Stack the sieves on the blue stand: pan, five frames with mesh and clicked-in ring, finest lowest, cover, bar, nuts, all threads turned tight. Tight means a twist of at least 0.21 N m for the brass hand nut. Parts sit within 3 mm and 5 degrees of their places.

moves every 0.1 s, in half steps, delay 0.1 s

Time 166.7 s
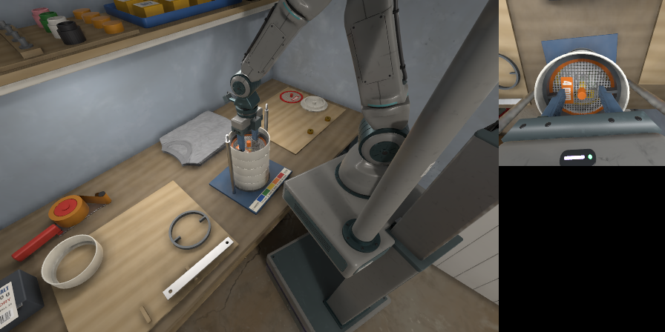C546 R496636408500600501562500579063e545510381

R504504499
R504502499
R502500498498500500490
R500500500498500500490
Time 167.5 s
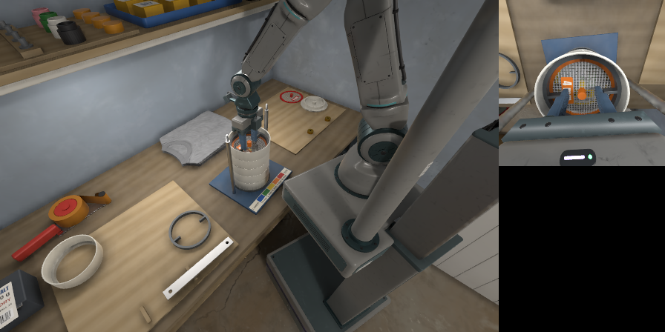C546 R496635408500600500562500579050e546510380

hold
hold
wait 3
R502488500
R502472500
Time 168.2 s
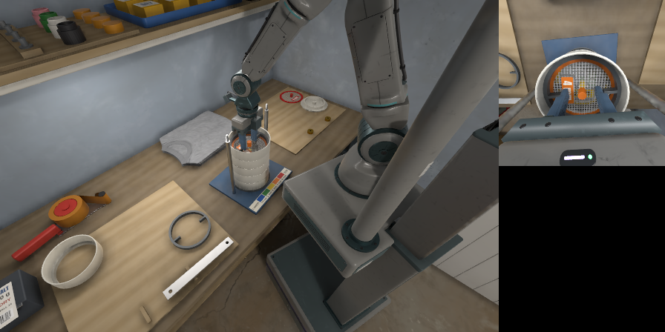C546 R496635408500600500562500579050e546510380

R500452500
R500436500
R500420500
R500410500
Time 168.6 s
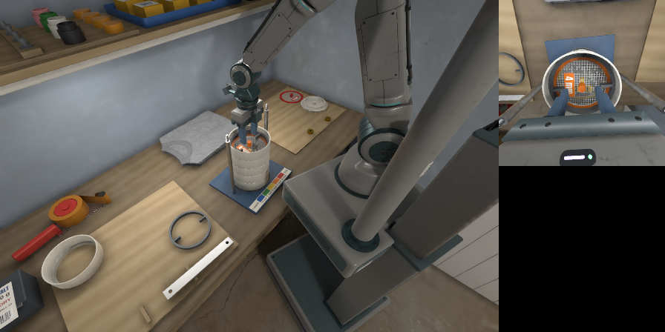C546 R496627408500600500562500579050e552507378

R500412500
R500420500
R500436500
R500450500
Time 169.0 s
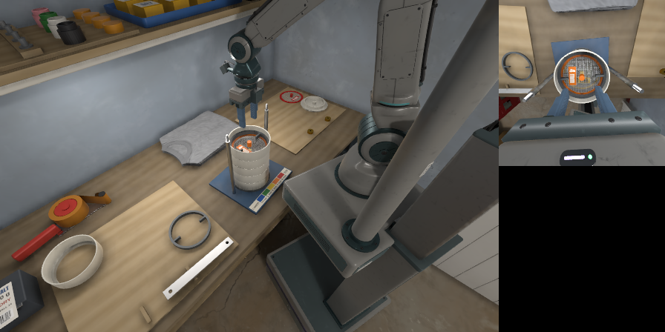C546 R496609408500600500562500579050e563504375

R500466500
R500478500
R500488500
hold
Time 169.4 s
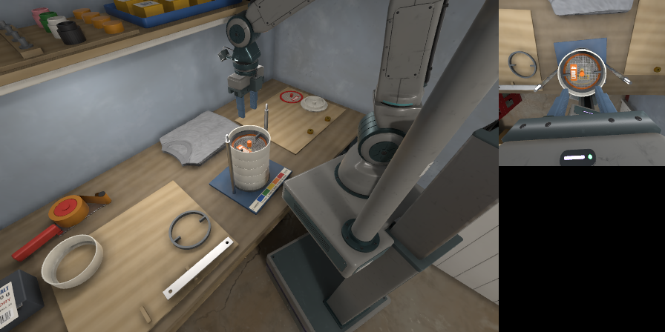C546 R496601408500600500562500579050e567503373

R500500500
hold
hold
B498500503
B491500512
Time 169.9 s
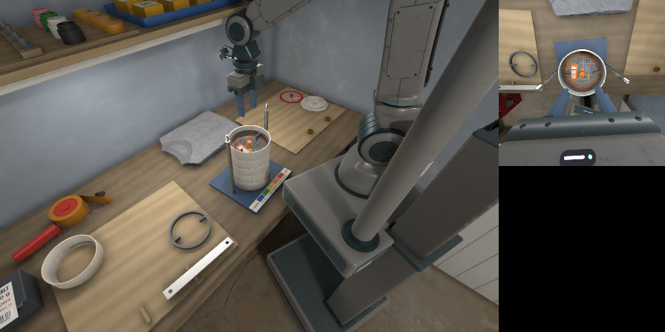C546 R496601408500600500562500579050e567503373

B481500527
B470499543
R501498494 B461498557
B454497567
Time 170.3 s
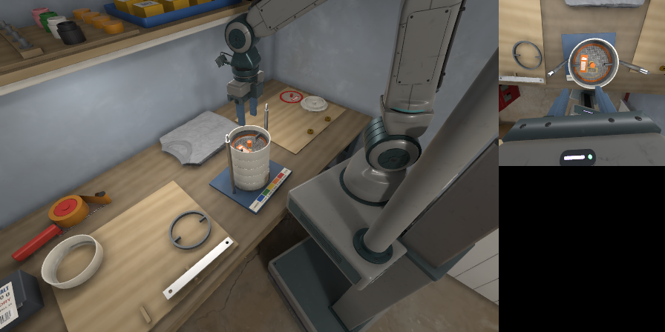C546 R496601393500600500555500583050e569503366

B448496574
B444496579
R502498498 B442495581
B442495581
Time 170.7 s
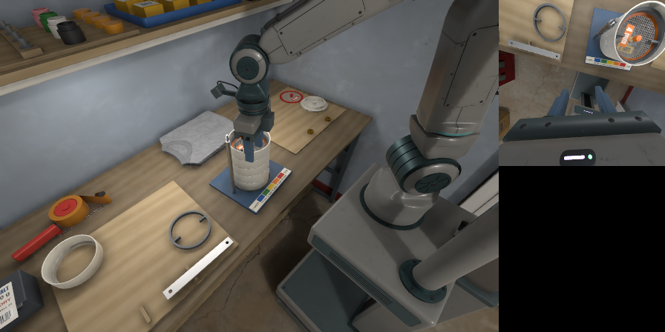C546 R501601355500600500537500593050e578503345

R500500500 B444495578
B448496570
B454497562
R499500504 B461498551
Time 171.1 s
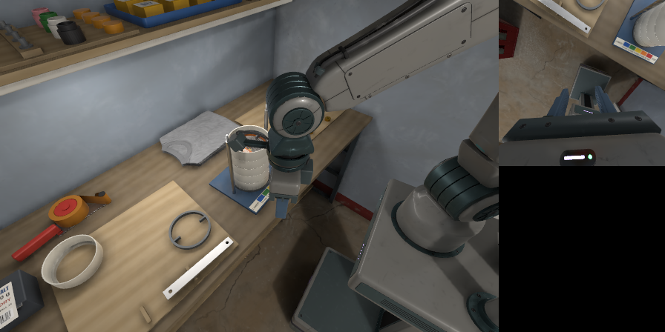C546 R515601317500600500516500599050e592503323

B470498539
B481499526
R497502504 B491499511
R497502506
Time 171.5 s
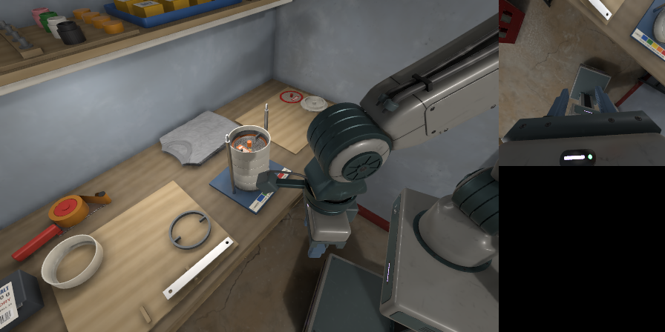C546 R525600300500600500506500600050e603503312

hold
hold
hold
B500500500
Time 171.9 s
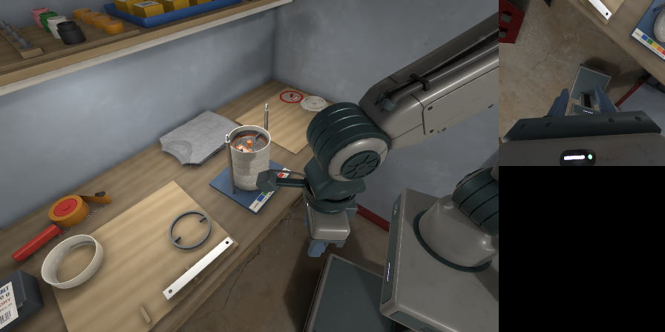C546 R525601301500600500506500600050e603503312

B506500504
B516500512
B530501523
B542501535
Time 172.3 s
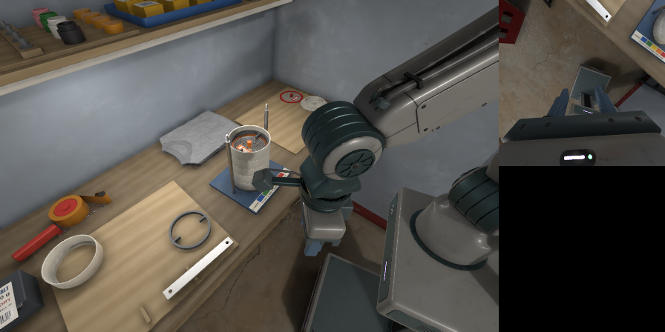C546 R522600301500600500505500600050e601503313

B553502542
B560503547
R498500500 B566504552
B569504552
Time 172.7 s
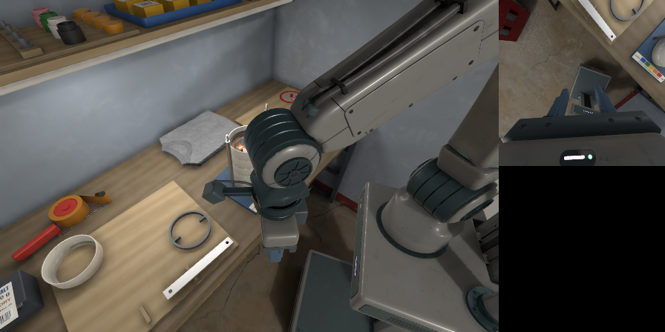C546 R504601298500600500494500600050e583503318

R500500498 B570504550
B567504548
B561503545
B553503538
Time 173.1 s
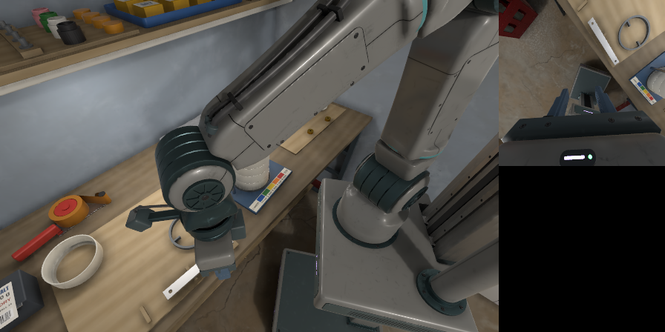C546 R481601291500600500480500598050e557503322

B543502529
B531502521
R502500500 B518501510
hold
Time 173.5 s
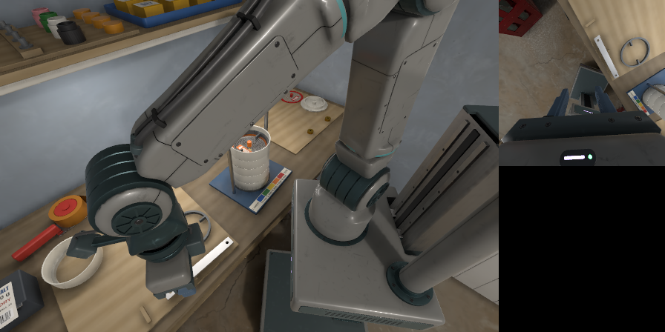C546 R469601285500600500472500596050e540503323

R502498502
hold
hold
hold
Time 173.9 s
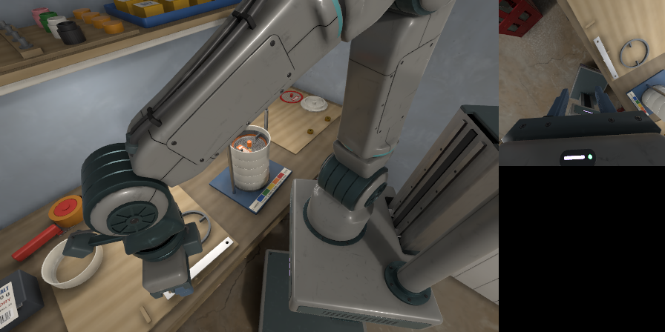C546 R468601286500600500472500596050e538503323

R492480501500502500476 B500500500
R481462505500508500500
R456450510500518500500
R433454517500526500500
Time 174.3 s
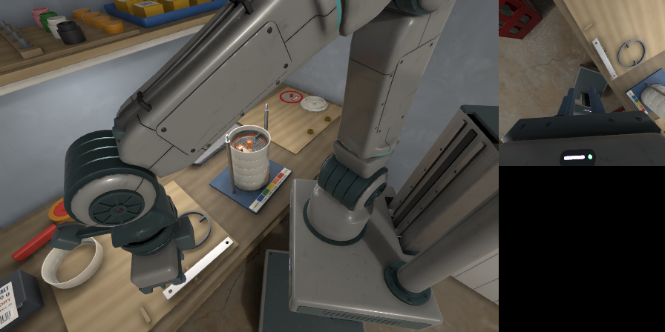C546 R466596287500600500475500597026e538503324

R412472520500534500500
R406498525500538500500
R408522525500540500500
R416536525500540500500
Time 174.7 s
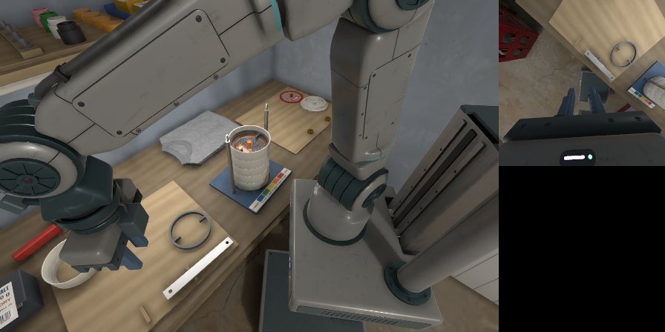C546 R449592291500600500499500600026e529505320

R424546522500542500500
R432550521500542500500
R439556520500540502500
R445558517500540502500
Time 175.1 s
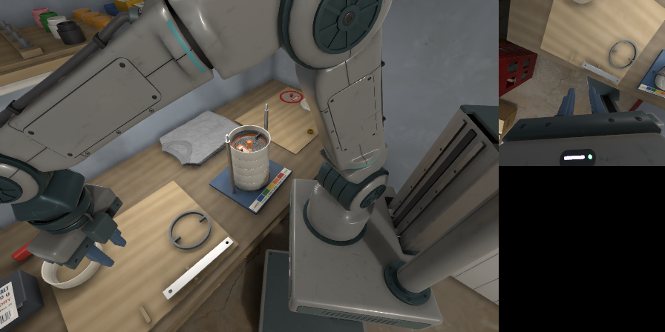C546 R434601295501600500528500596026e515511315

R447558519500542502500
R447556521500542500500
R448556523500540500500
R448554525500540500500
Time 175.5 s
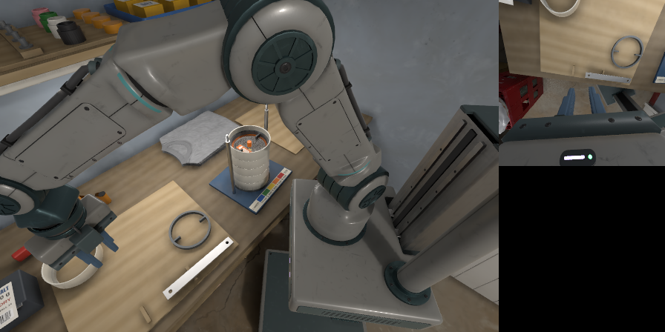C546 R423613299501600500554500584026e504518311

R448552525500540502500
R446552527502540502500
R446552527502542500500
R444552526500542500500
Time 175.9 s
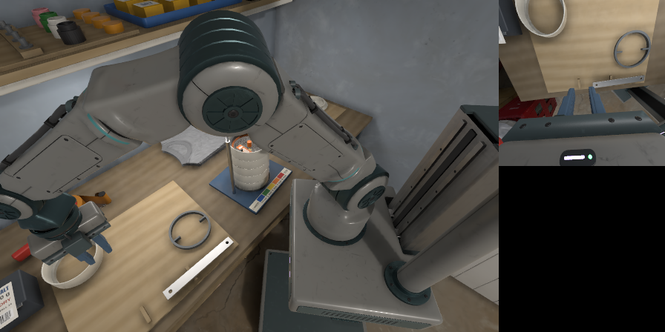C546 R412623305500600500575500566026e493526309

R444554526500540500500
R444554528500540502500
R442556528500540502500
R439558530500542502500
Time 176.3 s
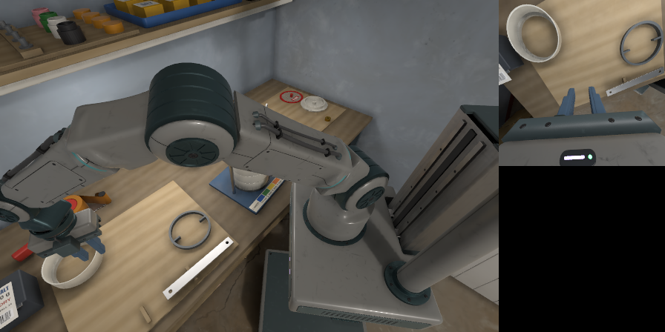C546 R401634310500600500591500541026e482538308

R437564532500542500500
R435568531500540500500
R435570533500538500500
R437570534500536502500
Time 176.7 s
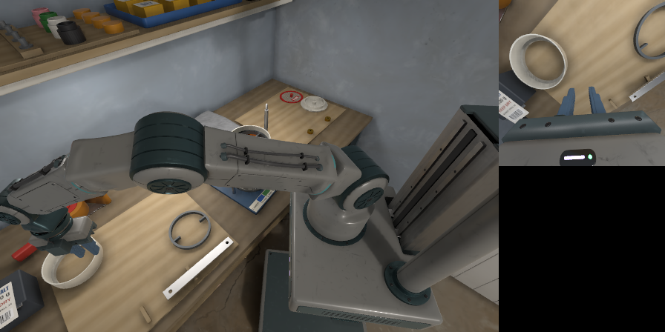C546 R388647316501600500599499514026e471554310

R446566529500528502500
R455560522500520502500
R470546514500512500500
R483534508
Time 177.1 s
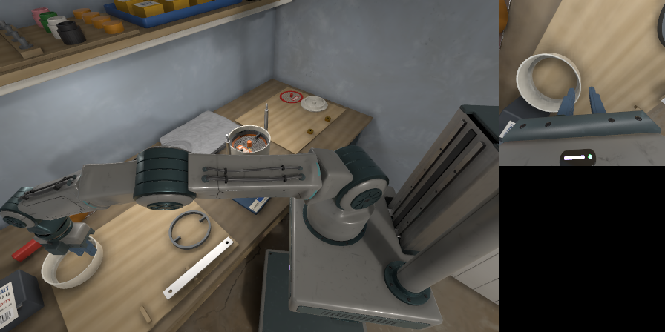C546 R377660322500600500600500495026e462574316

R494516503
R498506500
hold
hold
R505500497
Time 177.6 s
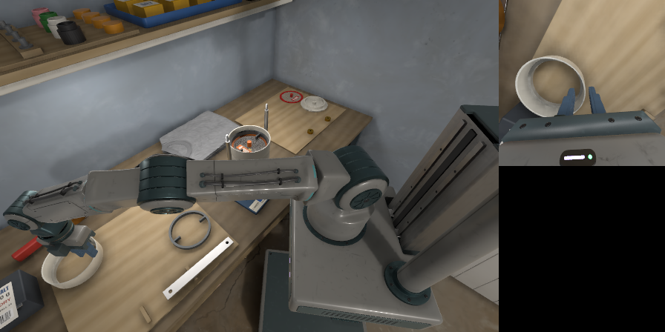C546 R376664322500600500600500494026e460580318

R507504493
R507512491
R505524495
R502536498
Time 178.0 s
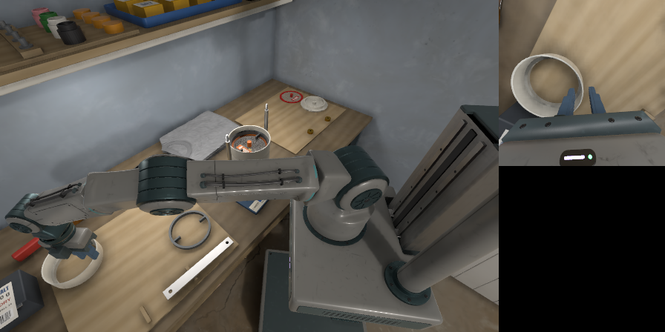C546 R377665321500600500600500494026e461579317

R502544500
R502536500
R500524500
R500512500
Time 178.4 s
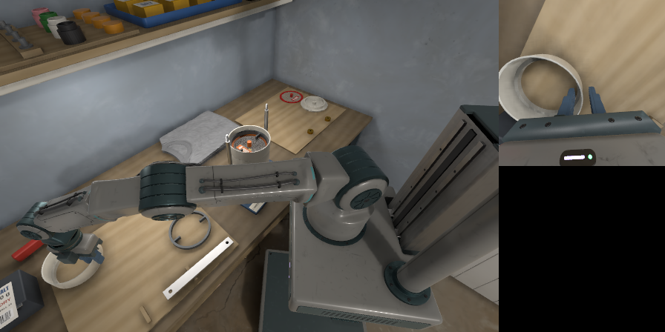C546 R377673321500600500600500494026e460584317

R500506500
hold
R500500500500500500474
hold
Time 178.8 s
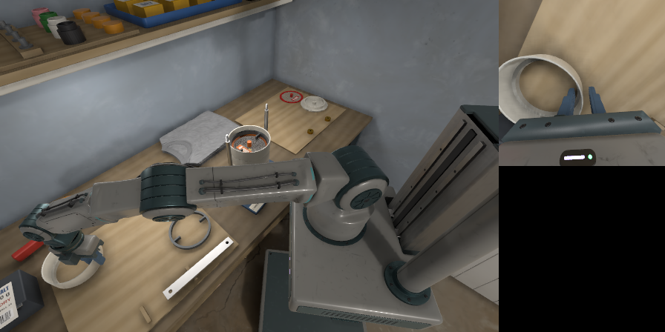C546 R377674321500600500600500494024e460585317

hold
hold
hold
hold
R509484505
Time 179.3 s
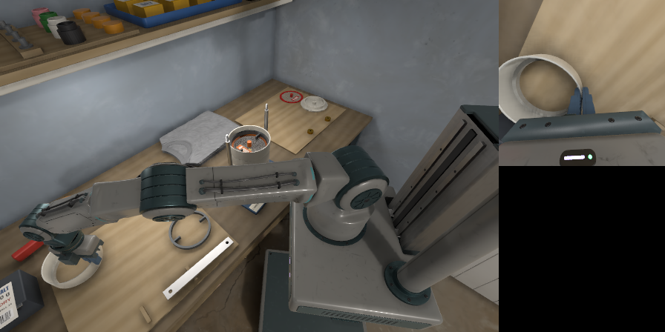C546 R377674321500600500600500494003e460585317

R518468515
R538454530e518420486
R556454544
R573452557
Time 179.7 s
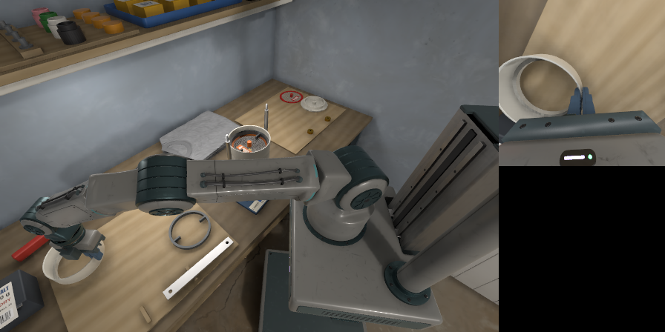C546 R381669324500600500600500494003e462576316

R582452564
R587452569
R587454569
R587456569
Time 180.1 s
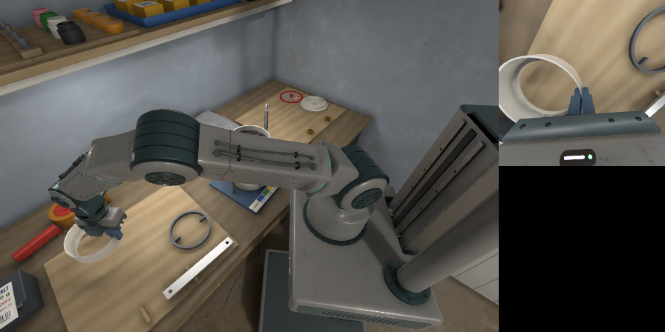C546 R397660336500600500600500494003e469554317

R585456568
R587456569
R588456567
R588458567
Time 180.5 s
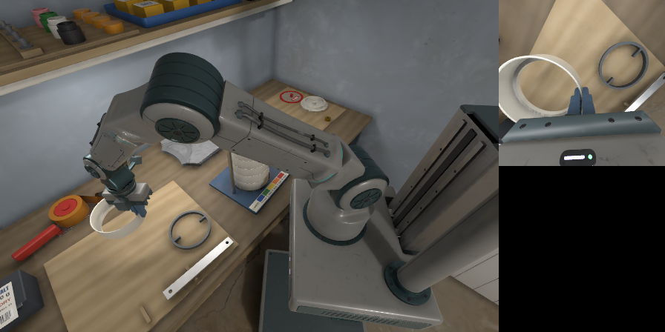C546 R414651350500600500600500494003e478538322

R586456566500500500500
R586454566
R584450566
R577448571
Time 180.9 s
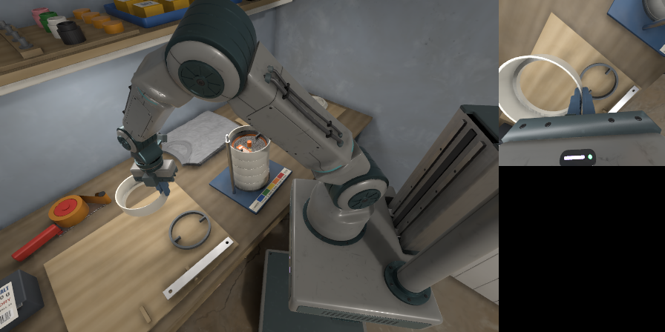C546 R432642363500600500600500494003e489526329

R568448580
R563450584500500500500
R565450586
R567452584
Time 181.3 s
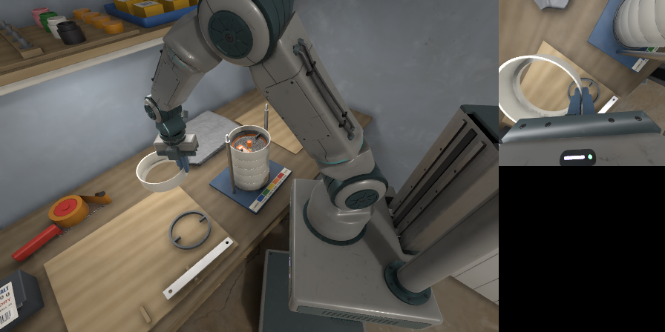C546 R447632379500600500600500494003e500517336

R569454584
R569456582
R574456579
R579456574
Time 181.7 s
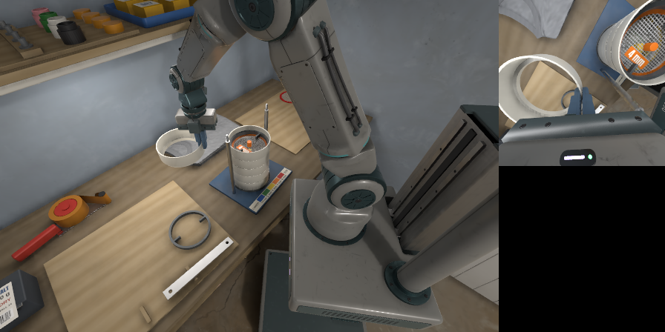C546 R461622396500600500600500494003e509512342

R585458570
R592462561
R598468550
R605474531
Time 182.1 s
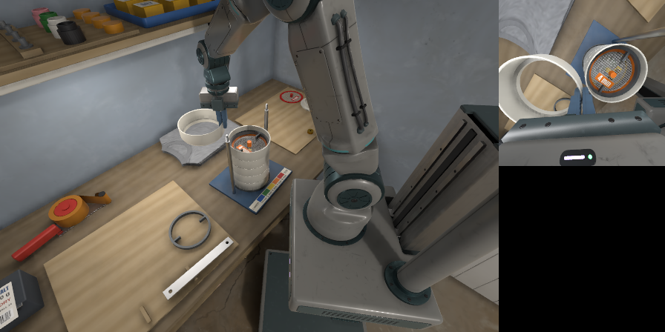C546 R478614410500600500600500494003e518509347

R609484513
R608498493
R600510478500500500500
R579522469
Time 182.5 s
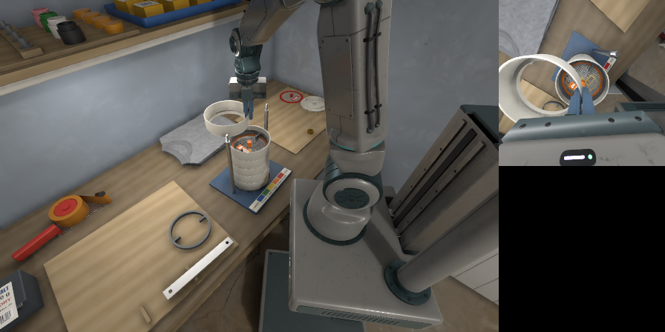C546 R500611413500600500600500494003e532504346

R561528470
R537532481
R519528491
R506516497
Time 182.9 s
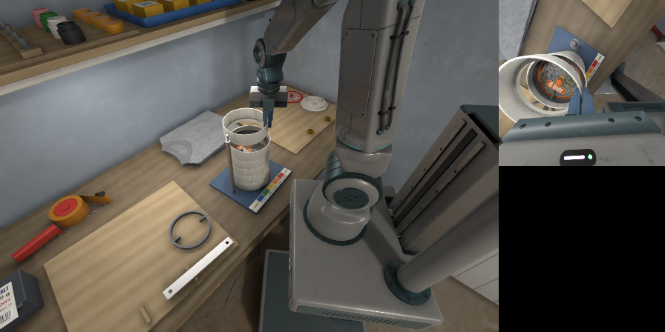C546 R513616408500600500600500494003e540503344

hold
hold
hold
R498500500
